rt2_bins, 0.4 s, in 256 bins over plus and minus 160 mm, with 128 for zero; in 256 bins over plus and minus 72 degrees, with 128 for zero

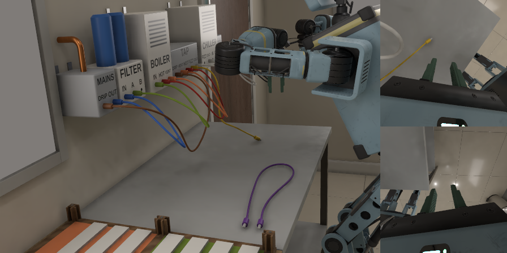R 368 -341 231, 0 1 -100, 43 -90 -1, 35. L 353 38 231, 7 -15 -99, -90 -44 0, 35. Base. Camera -355 1685 613, 55 -79 -28, -83 -55 -7

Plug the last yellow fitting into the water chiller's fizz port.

0 128 128 128 128 128 128 173 126 111 51 137 131 91 175 128 128 128
